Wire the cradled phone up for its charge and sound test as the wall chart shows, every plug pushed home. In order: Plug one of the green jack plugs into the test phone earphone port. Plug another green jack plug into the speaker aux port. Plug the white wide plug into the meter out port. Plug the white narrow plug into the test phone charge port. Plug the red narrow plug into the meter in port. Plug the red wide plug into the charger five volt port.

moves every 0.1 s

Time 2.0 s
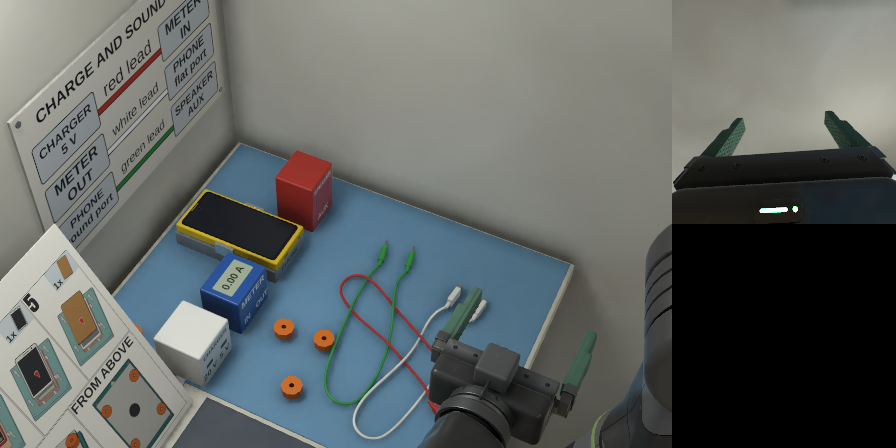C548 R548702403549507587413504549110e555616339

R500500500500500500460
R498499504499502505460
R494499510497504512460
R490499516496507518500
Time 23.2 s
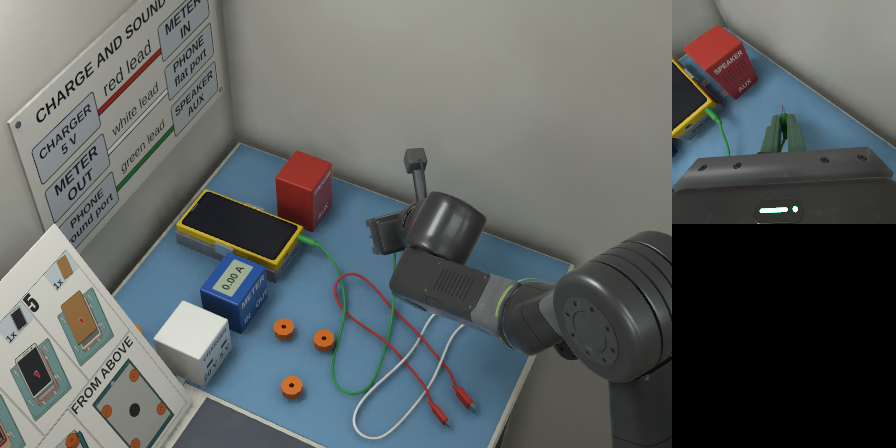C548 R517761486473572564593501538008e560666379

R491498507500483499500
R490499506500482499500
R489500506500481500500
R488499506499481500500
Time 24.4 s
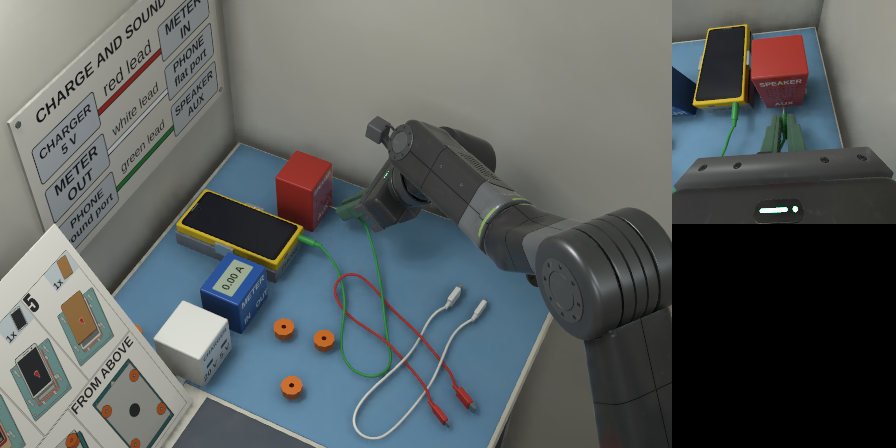C548 R501764495439573532547500588008e560677396

R500499499
hold
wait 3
R499499500500499500500
R497499501
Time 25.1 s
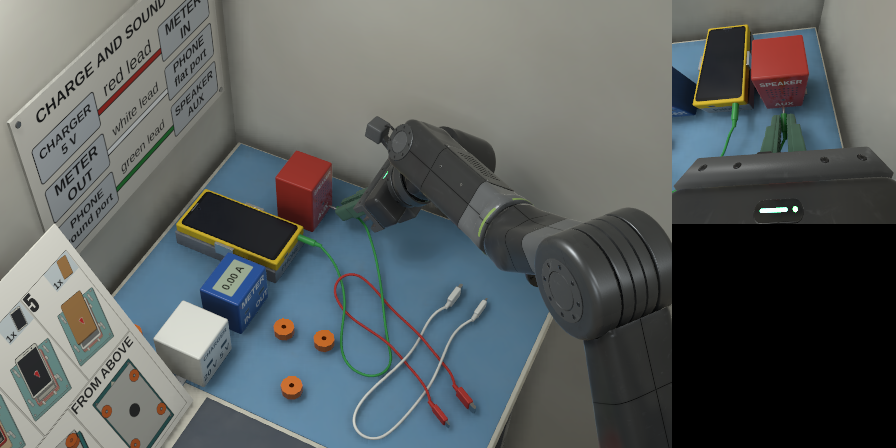C548 R501764496439573532546500589008e560677397

R496499502500499500500
R495498502
R494499503
R492499503
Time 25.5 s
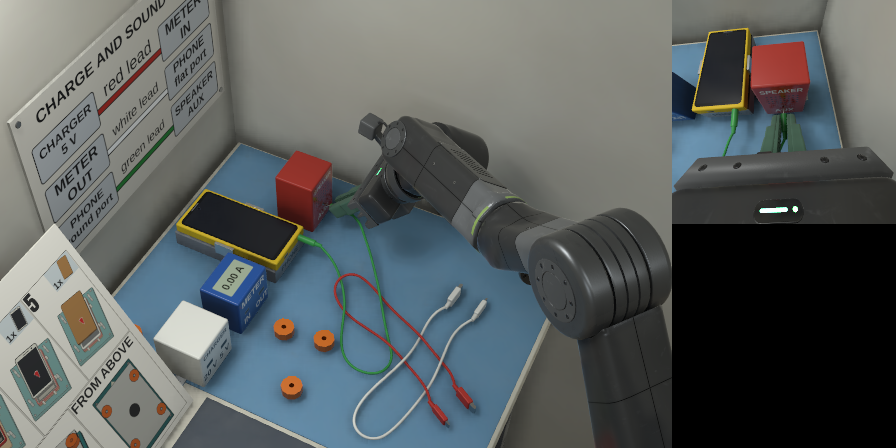C548 R499764497439573531546500589008e559679398

R490499504
R488499505
R491499504
hold
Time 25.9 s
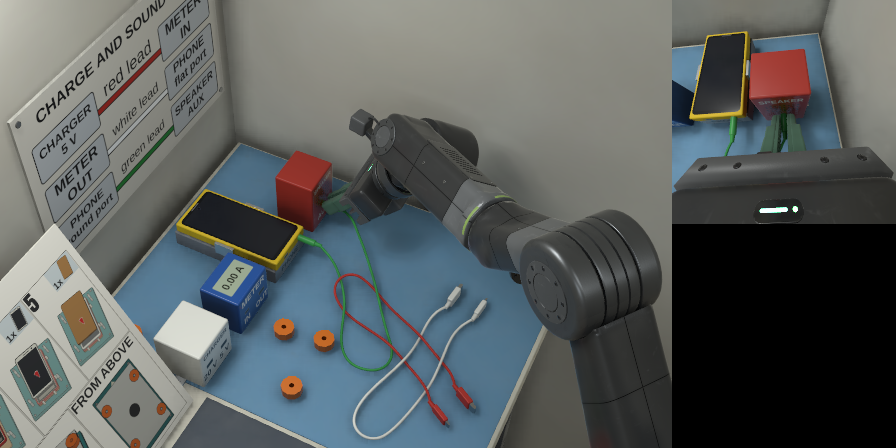C548 R496764498439573530545501589008e557681399

hold
R494499502
hold
R493499502
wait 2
R498499500
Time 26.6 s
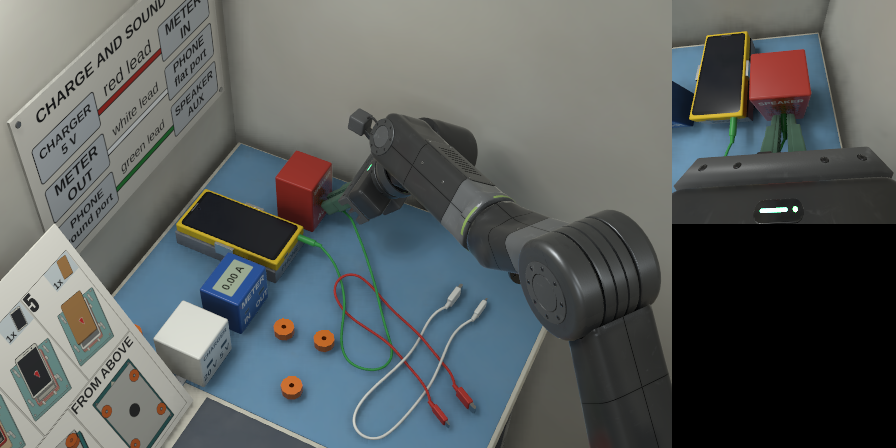C548 R496764498439574530545501589008e557681399

R501499498
R502499498
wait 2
R501498498500500500510
R501498498500500500509
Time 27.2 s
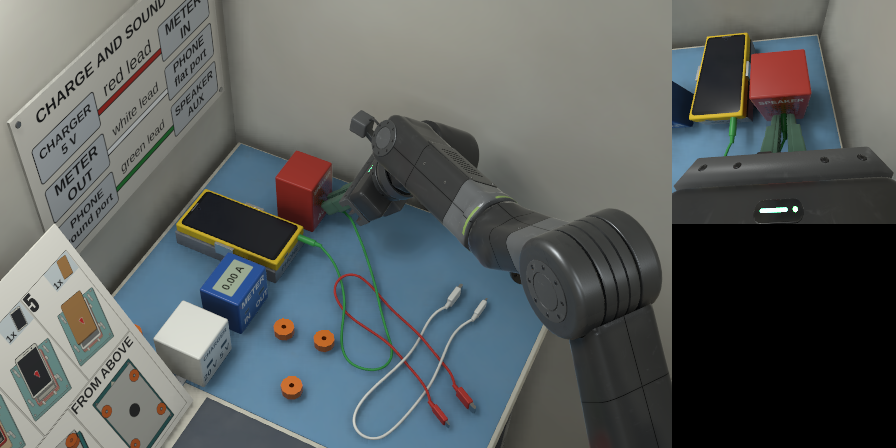C548 R496764498439572531546500589008e557680399

hold
hold
hold
R501499499
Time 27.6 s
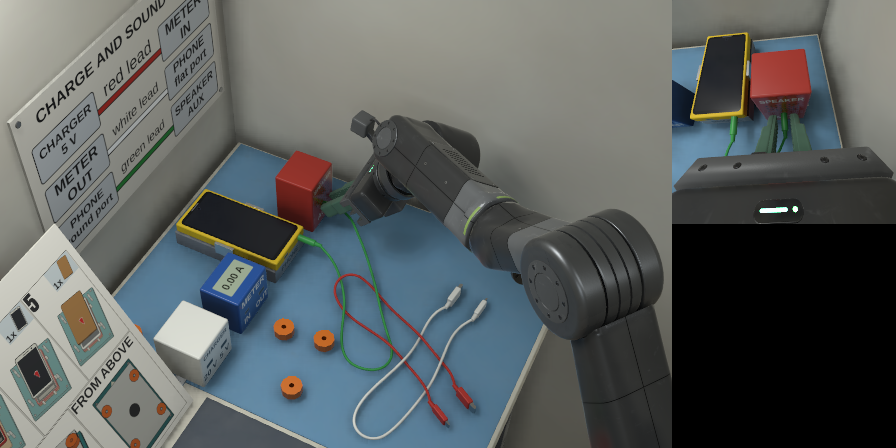C548 R497764498439573531546500589017e557680398

hold
hold
R508487494501502499500
R515477490501506499500
R518480486502513499500
